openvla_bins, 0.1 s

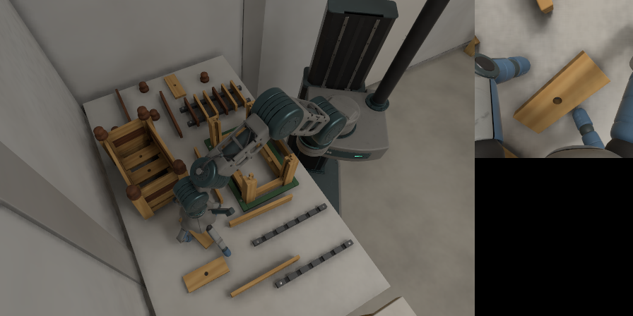R -118 222 986, -1 51 86, -70 61 -37, 85, tips 0 -52 158, 124 0 138, 0 52 157, -124 0 138. Base. Camera 979, 1 -51 -86

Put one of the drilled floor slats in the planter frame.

128 128 128 128 128 128 119 128 128 128 128 128 128 128 128 128 128 128 128 128 128 128
